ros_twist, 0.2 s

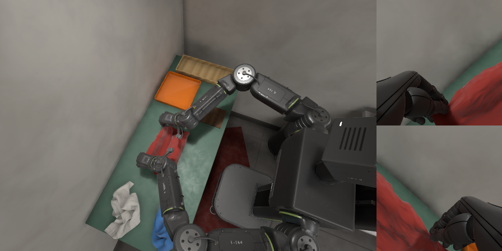R 645 -96 887, 22 0 -97, 97 0 22, 0, tips 12 37 105, 18 42 105, 5 43 106, -10 38 102, -23 40 91. L 653 104 893, 22 0 -98, -98 1 -22, 0, tips 13 -40 104, 18 -47 107, 3 -45 107, -11 -39 102, -23 -40 92. Base. Camera 383 213 1783, 15 -36 -92, -93 -36 -1

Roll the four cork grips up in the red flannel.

right_twist: {linear: {x: -0.049, y: -0.001, z: 0.024}, angular: {x: 0.00, y: -0.09, z: 0.00}}
right_gripper: {position: 0.000}
right_thumb: {thumb_x: 0.000, thumb_y: 0.000, thumb_z: 0.000}
right_index: {index_x: 0.000, index_y: 0.000, index_z: 0.000}
right_middle: {middle_x: 0.000, middle_y: 0.000, middle_z: 0.000}
right_ring: {ring_x: 0.000, ring_y: 0.000, ring_z: 0.000}
right_little: {little_x: 0.000, little_y: 0.000, little_z: 0.000}
left_twist: {linear: {x: -0.054, y: 0.001, z: 0.028}, angular: {x: 0.01, y: -0.12, z: -0.01}}
left_gripper: {position: 0.000}
left_thumb: {thumb_x: 0.000, thumb_y: 0.000, thumb_z: 0.000}
left_index: {index_x: 0.000, index_y: 0.000, index_z: 0.000}
left_middle: {middle_x: 0.000, middle_y: 0.000, middle_z: 0.000}
left_ring: {ring_x: 0.000, ring_y: 0.000, ring_z: 0.000}
left_little: {little_x: 0.000, little_y: 0.000, little_z: 0.000}
cmd_vel: {linear: {x: 0.000, y: 0.000}, angular: {z: 0.00}}
